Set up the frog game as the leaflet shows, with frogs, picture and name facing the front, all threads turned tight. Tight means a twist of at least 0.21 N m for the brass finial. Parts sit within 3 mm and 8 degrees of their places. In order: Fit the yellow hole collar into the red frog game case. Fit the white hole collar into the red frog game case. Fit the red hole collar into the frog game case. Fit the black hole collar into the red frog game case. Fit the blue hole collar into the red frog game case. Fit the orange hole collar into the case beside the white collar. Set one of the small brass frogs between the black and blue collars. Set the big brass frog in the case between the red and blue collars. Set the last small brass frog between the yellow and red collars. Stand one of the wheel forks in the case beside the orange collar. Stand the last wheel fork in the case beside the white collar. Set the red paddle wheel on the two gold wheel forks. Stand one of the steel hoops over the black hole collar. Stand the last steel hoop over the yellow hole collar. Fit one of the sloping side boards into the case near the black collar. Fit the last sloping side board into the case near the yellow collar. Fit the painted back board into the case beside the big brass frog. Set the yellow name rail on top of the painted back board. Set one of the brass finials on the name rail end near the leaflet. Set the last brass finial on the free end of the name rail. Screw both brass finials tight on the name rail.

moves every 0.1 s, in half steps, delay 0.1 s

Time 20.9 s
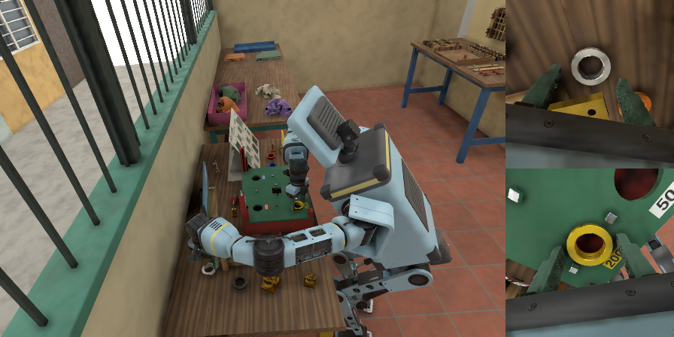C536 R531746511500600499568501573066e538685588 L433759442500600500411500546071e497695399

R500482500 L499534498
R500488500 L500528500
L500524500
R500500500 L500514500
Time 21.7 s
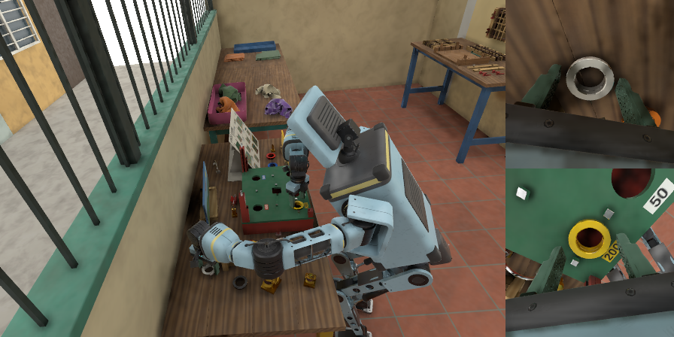C536 R531743511500600499568501573066e538684588 L433766442500600500412500547063e496698399

L500500500500500500460
L500500500500500500490
L499498498500500500490
L501492491500500500490
L501488482
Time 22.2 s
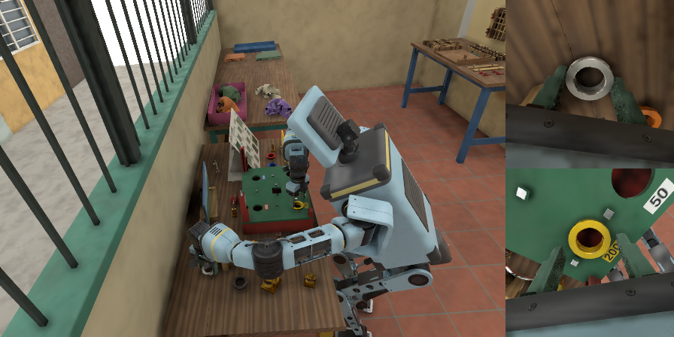C536 R531743511500600499568501573066e538684588 L433765441500600500412500547057e497698399

L502488469
L501486461
L501462471
L501440491
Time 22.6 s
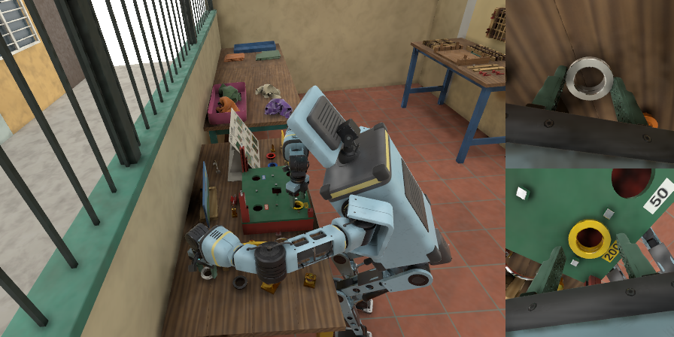C536 R531743511500600499568501573066e538684588 L433761434500600500412500547057e499696394

L500438500
L501454502
L500474500
hold
